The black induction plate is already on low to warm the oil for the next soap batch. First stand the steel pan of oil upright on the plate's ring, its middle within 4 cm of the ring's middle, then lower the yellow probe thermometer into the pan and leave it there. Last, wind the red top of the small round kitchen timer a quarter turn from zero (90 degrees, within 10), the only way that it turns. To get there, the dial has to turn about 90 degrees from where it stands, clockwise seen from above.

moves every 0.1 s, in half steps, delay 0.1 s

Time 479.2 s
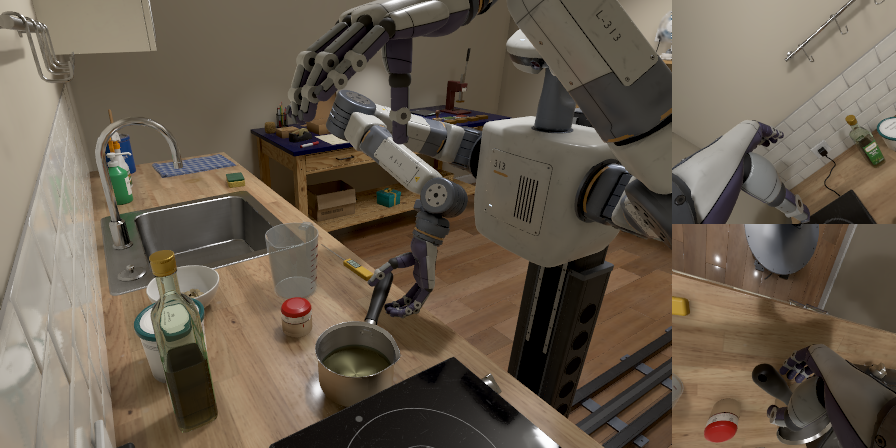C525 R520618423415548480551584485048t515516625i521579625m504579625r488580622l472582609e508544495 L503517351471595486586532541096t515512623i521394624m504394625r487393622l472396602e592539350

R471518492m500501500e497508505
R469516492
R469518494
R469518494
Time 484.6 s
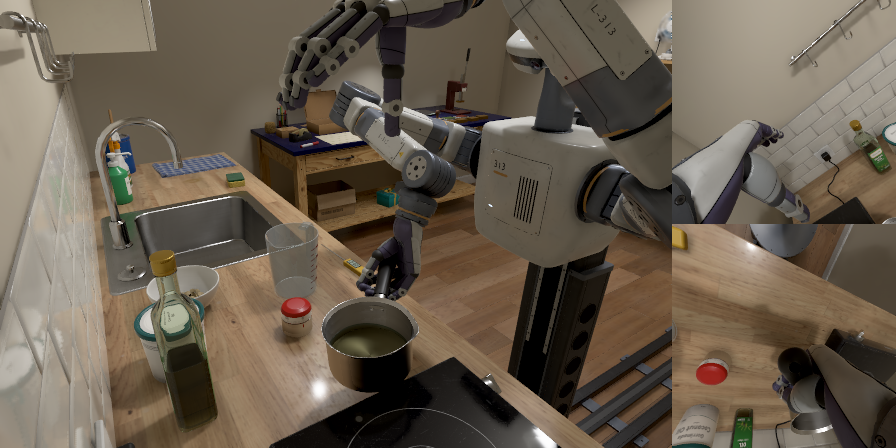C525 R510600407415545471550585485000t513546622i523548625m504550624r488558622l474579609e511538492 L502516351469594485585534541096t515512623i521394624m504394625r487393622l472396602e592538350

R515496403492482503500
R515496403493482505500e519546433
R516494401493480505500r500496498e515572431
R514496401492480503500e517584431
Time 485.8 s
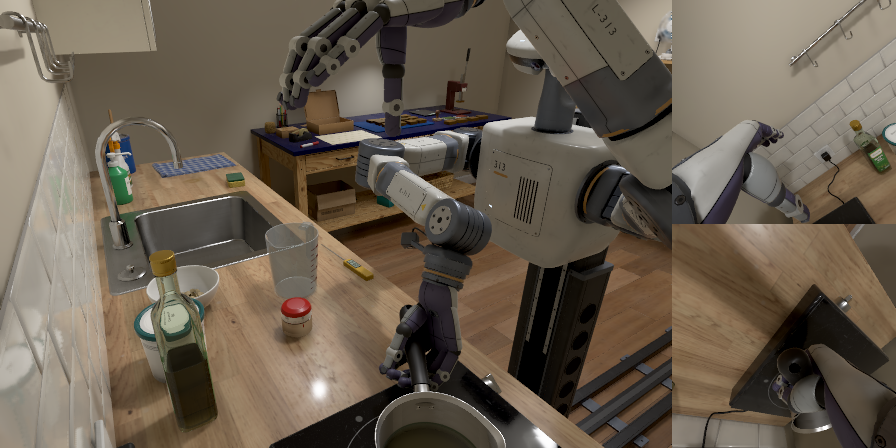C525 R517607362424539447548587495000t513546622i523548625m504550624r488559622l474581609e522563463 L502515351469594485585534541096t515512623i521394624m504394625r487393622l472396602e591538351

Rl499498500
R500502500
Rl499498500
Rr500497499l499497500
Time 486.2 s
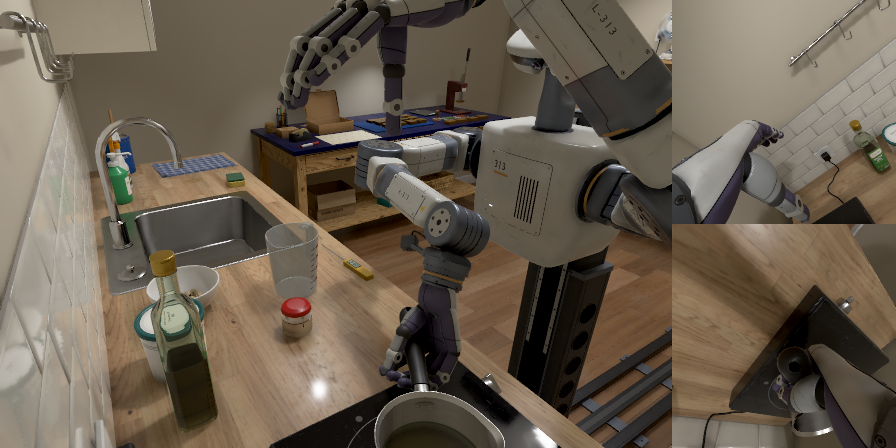C525 R517608362424538447548587494000t513546622i523548625m504550624r488558621l473580609e521563463 L502515351469594485585534541096t515512623i521394624m504394625r487393622l472396602e591539350

R500498500496500501500
hold
Rl500497500
hold
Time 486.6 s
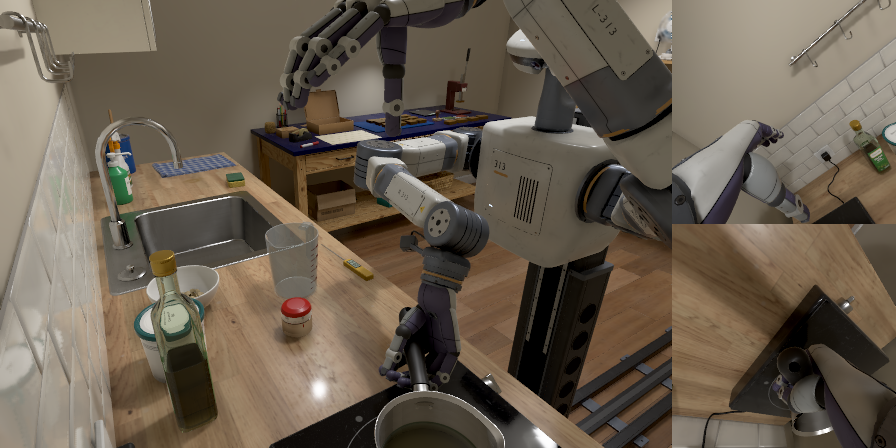C525 R517608362424538447548587493000t513546622i523548625m504550624r488558621l473579609e521563464 L502515351469594485585534541096t515512623i521394624m504394625r487393622l472396602e592539351

R500498500496500499500
hold
hold
Rt505526485i497483491
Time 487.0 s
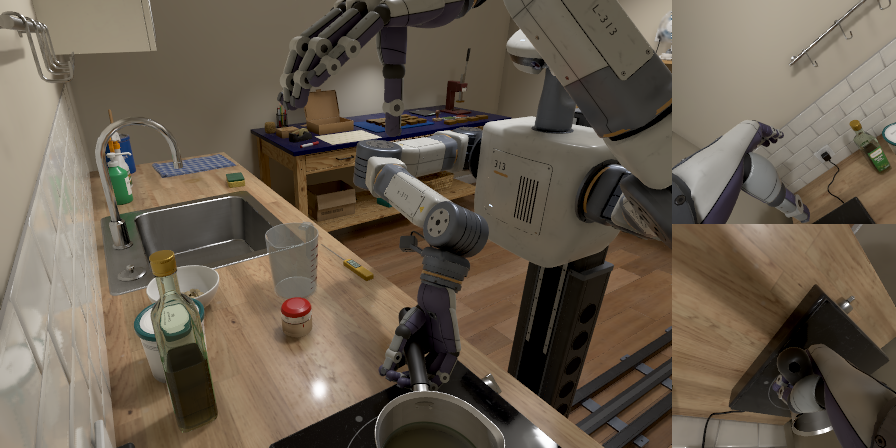C525 R517608362424538446549587493000t513546622i523548625m504550624r488558621l473579609e521563464 L502515351469594485585534541096t515512623i521394624m504394625r487393622l472396602e591539351

Ri497483492
Rt505525485i498483492m500493497
Rt505524485m500493497
Rt505524485i501482492m500494497
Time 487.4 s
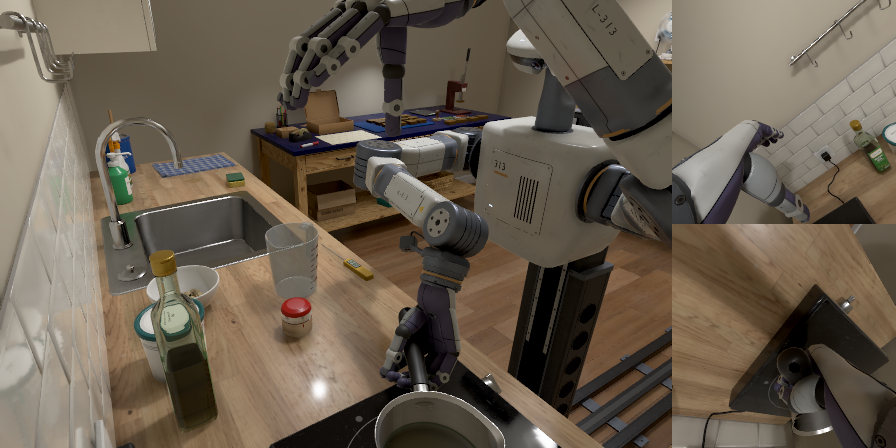C525 R517608362424538446548587493000t512546622i520550625m504550625r488558621l473579609e521563464 L502515351469594485585534541096t515512623i521394624m504394625r487393622l472396602e591539351

R500500500500500500500t505523485i502483492m500494497
Rt504513491i504492497m500501499r500502500l499498501
Rt503487500i506509502m500517502r500508500l499500501
Rt501468502i505530503m499530503r499521501l500502500
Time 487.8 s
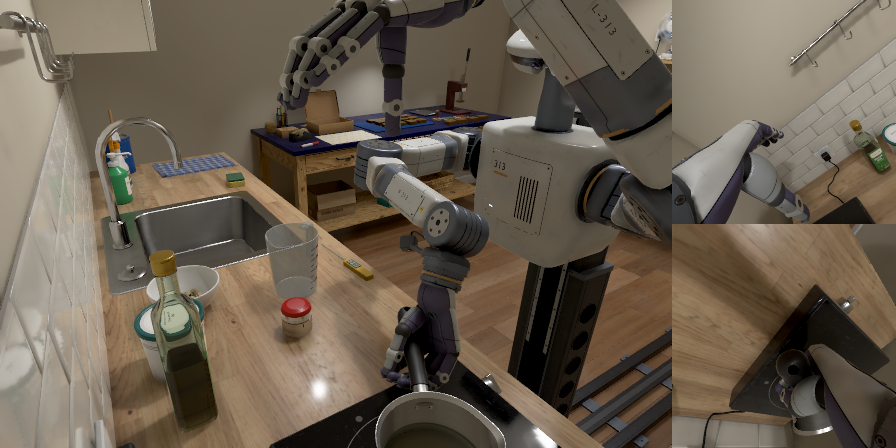C525 R516608362424538447548587494000t510545620i518549625m502550625r487558621l473579609e521563463 L502515351469594485585534541096t515512623i521394624m504394625r487393622l472396602e591539351

Rt500464503i503533503m499527503l500503500
Rt502470501i501522500m501515499r500511500
Rt502490501i499509499r501504499
Rt501500501i498502499
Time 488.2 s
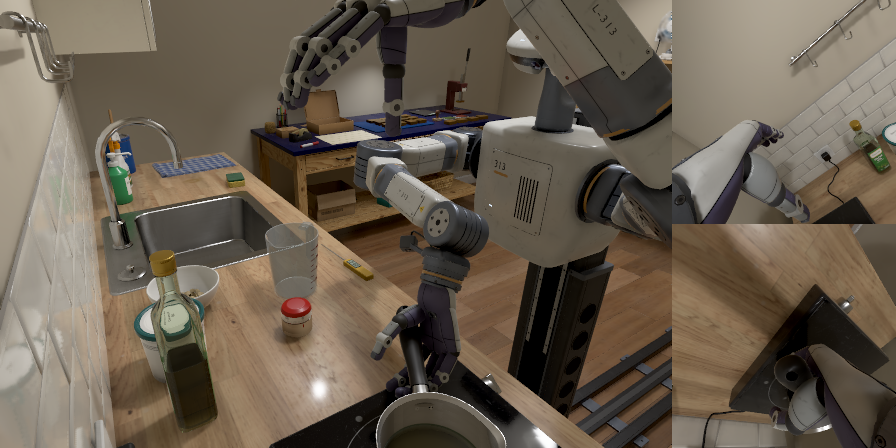C525 R517608362424538447548587493054t512511622i524580628m501580627r487578622l473582609e521563464 L502515351469594485585534541096t515512623i521394624m504394625r487393622l472396602e591539351

Rt500505501i498500499m501500500
Ri499498499
Rt501503500m501499500
hold
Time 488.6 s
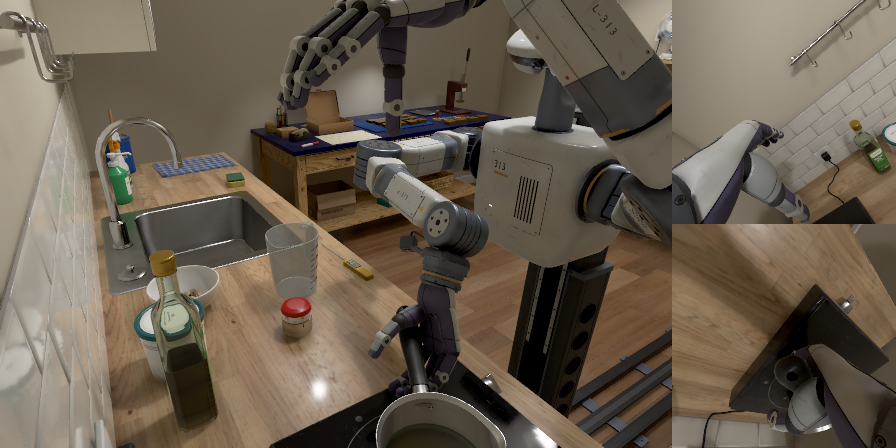C525 R517608362424538446548587493054t514512624i522581626m503581626r487579621l473582609e521563464 L502515351469594485585534541096t515512623i521394624m504394625r487393622l472396602e591539350

hold
Ri499500499
Rt501501501i499499499m500499499
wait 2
R513494508504500499500
R529488518
R547478530
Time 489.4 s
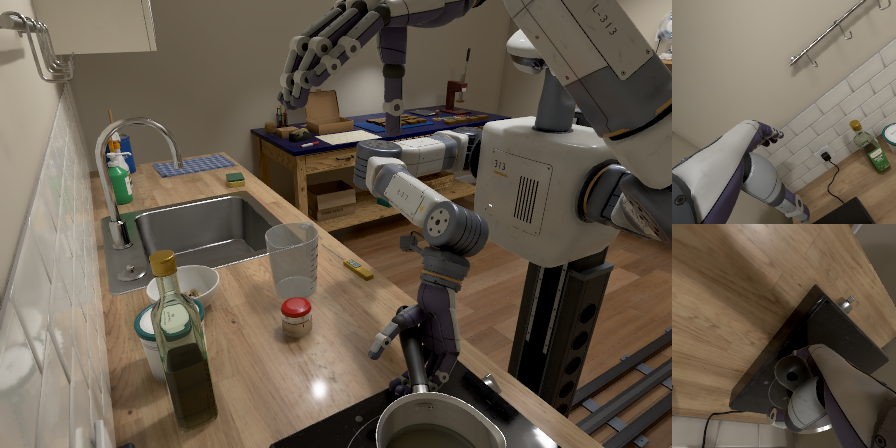C525 R517607362424538447549587494051t515514624i521579625m504579625r487579621l473582609e521563464 L502515351469594485585534541096t515512623i521394624m504394625r487393622l472396602e591539351

R556472539
R563464544
R559456544502500500500
R546434540
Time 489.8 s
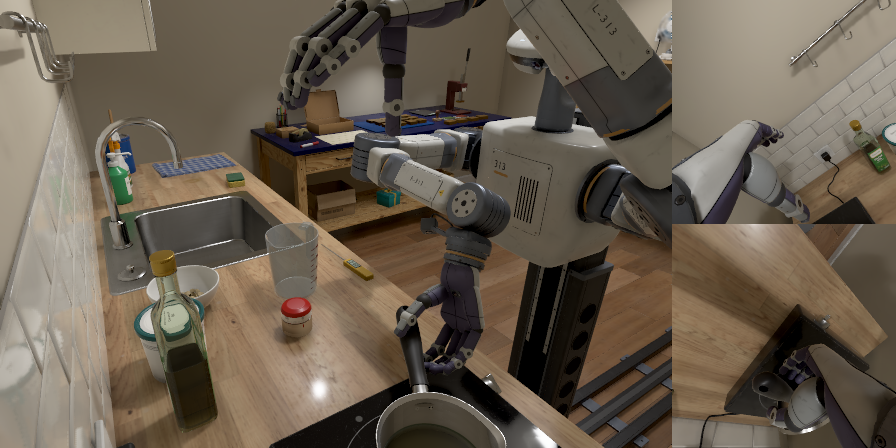C525 R528602369425539447549587494050t515514624i521579625m504579625r487579621l473582609e519559466 L502515351469594485585534541096t515512623i521394624m504394625r487393622l472396602e591539351

R528416539504500497500e501430522
R506438560512496488500e486434544
R488476587519494477500e465458570
R474512605524494472500e453494579
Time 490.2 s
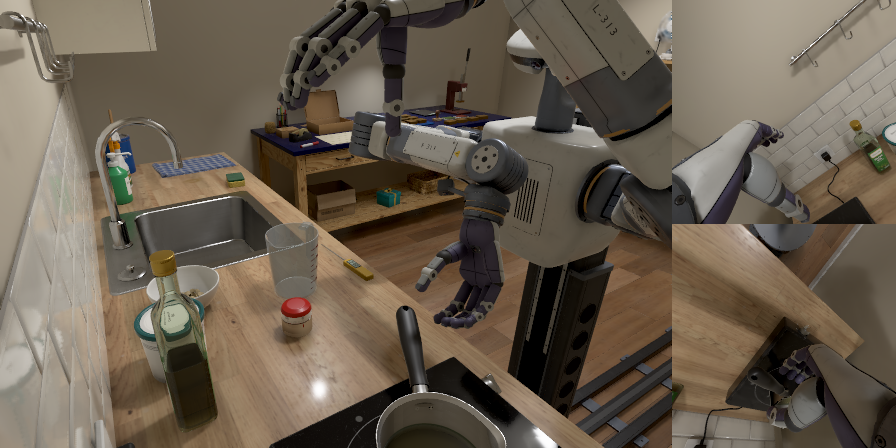C525 R535589379426543448551586498050t515514624i521579625m504579625r487579621l473582609e518548471 L502515351469594485585534541096t515512623i521394624m504394625r487393622l472396602e591539351

R471524607526494472500e451514582
R470530605526492472500e455526579
R472530605528492472500e459530581
R471530607528492472500e465532580
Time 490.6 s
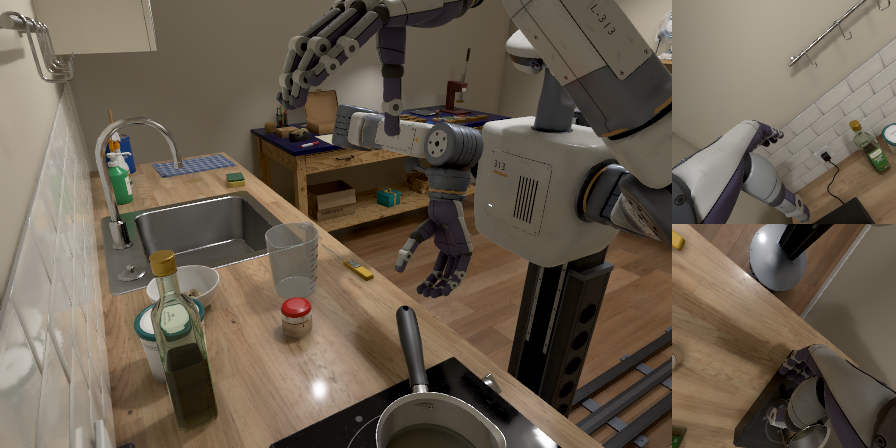C525 R530592400439564453566574515050t515514624i521579625m504579625r487579621l473582609e509549487 L502515351469594485585534541096t515512623i521394624m504394625r487393622l472396602e592539350

R471530607528494472500
R471532607529494474500e476524576
R470532605531494473500e482516575
R472532605531492473500e486522571
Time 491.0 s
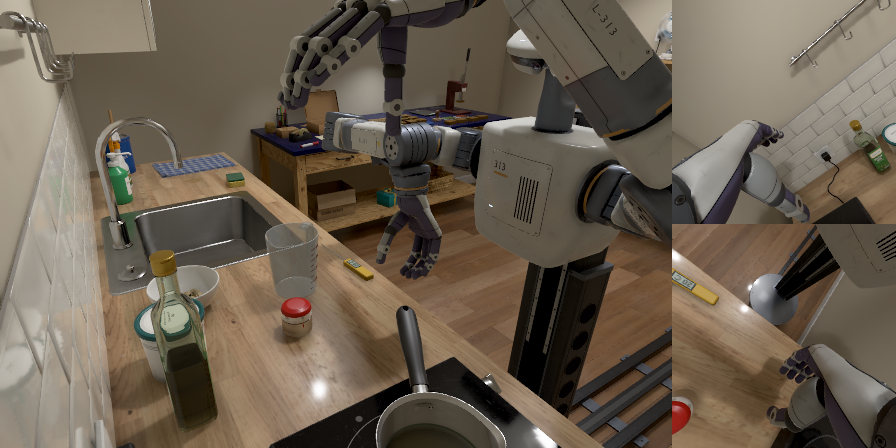C525 R526598419453580462576559529050t515514624i521579625m504579625r487579621l473582609e503554503 L502515351469594485585534541096t515512623i521394624m504394625r487393622l472396602e591539351

R470532605531492475500e489528566
R470532603531492475500e492528560
R470534605531494475500e494528561
R470534605533494477500e498514561
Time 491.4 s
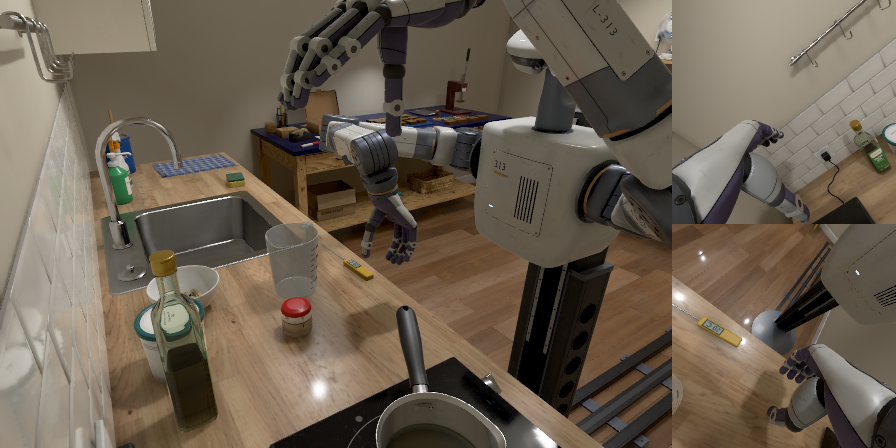C525 R520605443471593480582535545050t515514624i521579625m504579625r487579621l473582609e501559517 L502515351469594485585534541096t515512623i521394624m504394625r487393622l472396602e591539351

R472534605533492479500e504494554
R475530596531492479500e507476548
R476528588528494482500e509464537
R483520565520496487500e507472523
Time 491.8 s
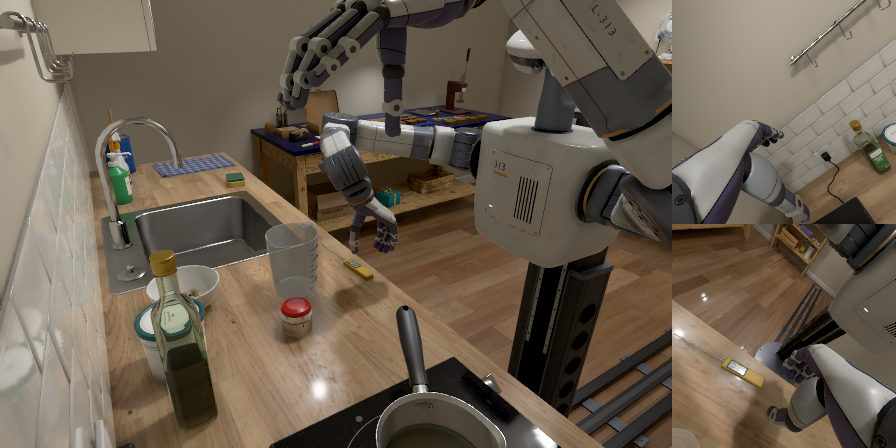C525 R515612465486599499583512554050t515514624i521579625m504579625r487579621l473582609e501559528 L502515351469594485585534541096t515512623i521394624m504394625r487393622l472396602e591539351

R488514542515498492500e506480511
R495506521
hold
hold
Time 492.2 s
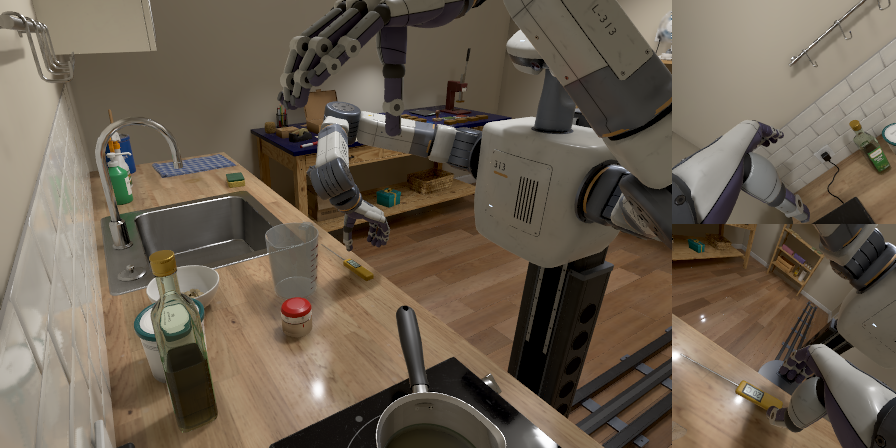C525 R513615475493599510583500556050t515514624i521579625m504579625r487579621l473582609e502554531 L502515351469594485585534541096t515512623i521394624m504394625r487393622l472396602e591539351

hold
R500522500t500504500i500498500m500499500r500497500l500496500
R498544500500498500500t501514498i500493499m500497499
R496564501t500505500i500497500m500499500
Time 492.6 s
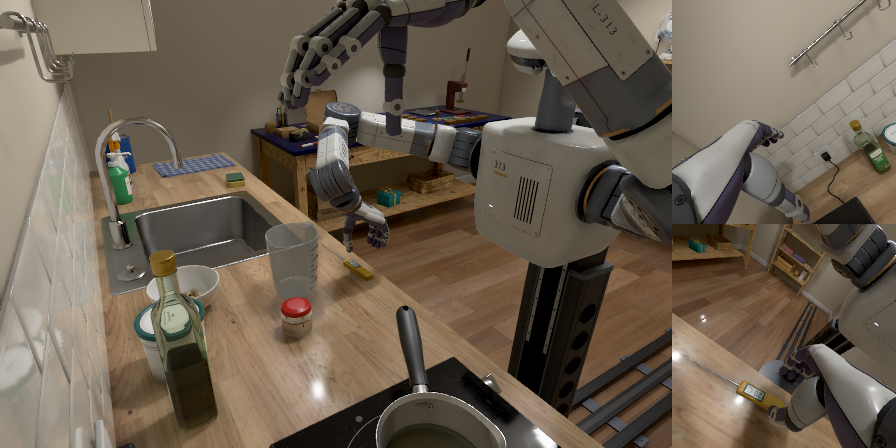C525 R513617475493599510583500556047t515516624i521578625m504579625r488578621l473580609e502555532 L502515351469594485585534541096t515512623i521394624m504394625r487393622l472396602e591539351

R496566501t501514497i500492499m500495499e495526491
R498558500t499494501i500502501m500499501
R500542500
R500528500
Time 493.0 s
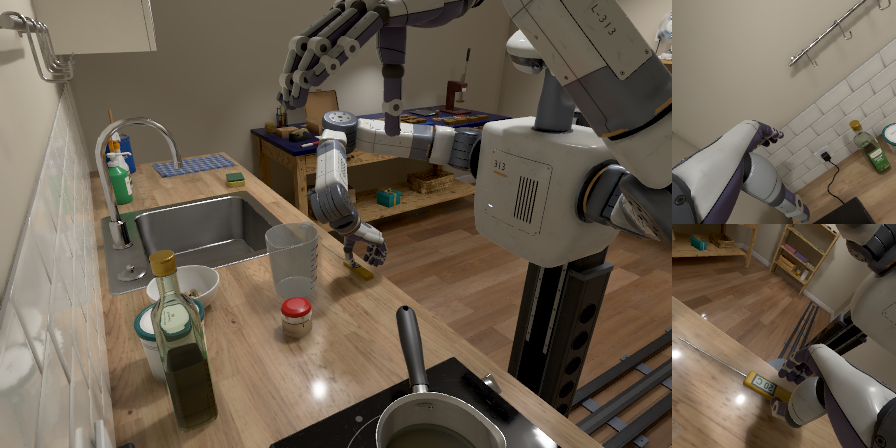C525 R512629475493599510582500557037t515523624i521574625m504576625r488577621l473579609e501560530 L502515351469594485585534541096t515512623i521394624m504394625r487393622l472396602e591539351

R500518500i500501500
R500510500
R500504500
hold
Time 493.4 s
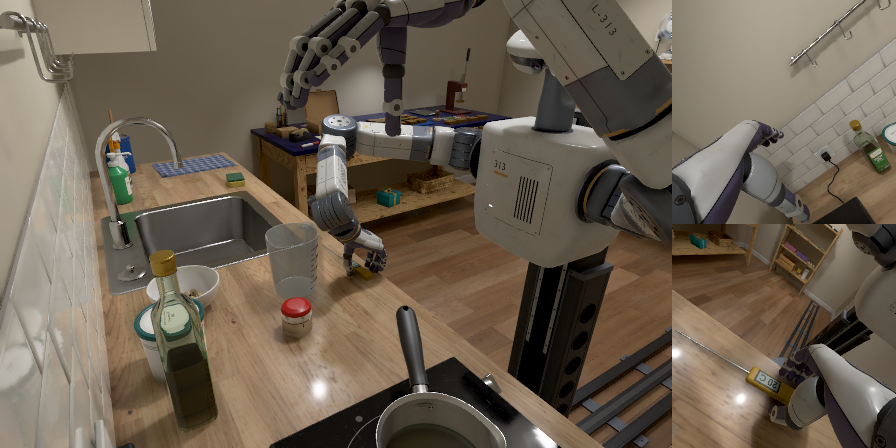C525 R512633475493599510582500557044t514517625i521576626m504576625r488577621l473579609e501563530 L502515351469594485585534541096t515512623i521394624m504394625r487393622l472396602e591539351

hold
Rt501506500i500494500m500495500r500495500l500496500
hold
Rt500506500i500494500m500494500r500496500l500496500
Rt500505500i500494500m500494500r500496500l500496500
Rt500505500i500494500m500494500r500496500l500496500
